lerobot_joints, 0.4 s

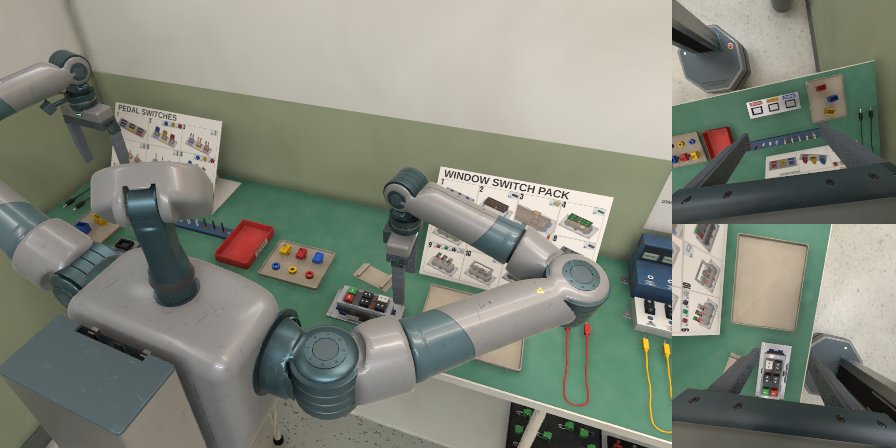R joints 92 50 -78 130 98 -102 -13, 460 -241 168, 0 -6 -100, -100 -6 0, 90. L joints 1 112 9 101 114 -95 13, 436 588 300, 0 0 -100, 0 100 0, 128. Torso joints 658. Base. Camera -295 -442 992, 69 34 -64, 42 -91 -3
{"right_j1.pos": 91.7, "right_j2.pos": 50.3, "right_j3.pos": -78.3, "right_j4.pos": 129.7, "right_j5.pos": 98.3, "right_j6.pos": -102.4, "right_j7.pos": -13.5, "right_grip.pos": 70, "left_j1.pos": 0.7, "left_j2.pos": 112.2, "left_j3.pos": 8.9, "left_j4.pos": 100.6, "left_j5.pos": 113.7, "left_j6.pos": -94.7, "left_j7.pos": 13.2, "left_grip.pos": 100, "t1.pos": 657.8, "forward.pos": 0.0, "left.pos": 0.0, "turn_left.pos": 0.0}

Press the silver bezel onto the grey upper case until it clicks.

{"done": true}
